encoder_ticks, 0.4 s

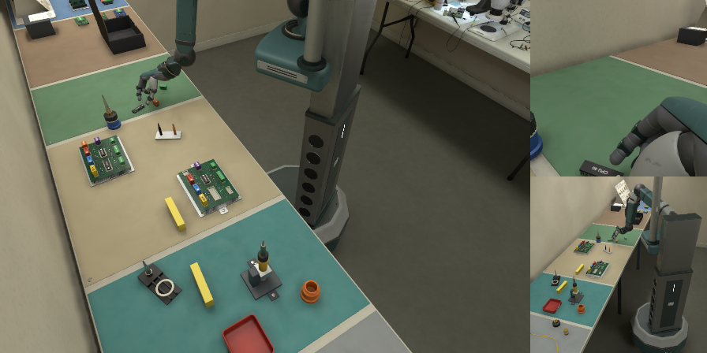R joints -34 57 112 -40 52, 524 361 46, 5 61 -79, 100 -9 0, 15, tips 15 26 124, 16 67 125, 6 44 74. Torso joints 756. Base. Camera -426 1075 849, 33 -57 -75, -86 -51 1
1657,2699,3319,1595,2645,15,15,26,124,16,67,125,6,44,74,756,0,0,2048

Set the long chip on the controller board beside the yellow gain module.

1659,2712,3296,1604,2643,15,15,26,124,15,68,125,6,44,74,756,0,0,2048
